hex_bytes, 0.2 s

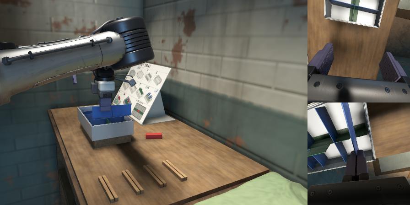R -171 245 831, 0 100 -1, 39 0 -92, 1. L -308 194 1087, 16 94 -31, -89 0 -46, 94. Camera 1203, 1 26 97, 100 -3 0

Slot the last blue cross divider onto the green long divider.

7BD79984B7FB7FB749FFF800800800800800800000
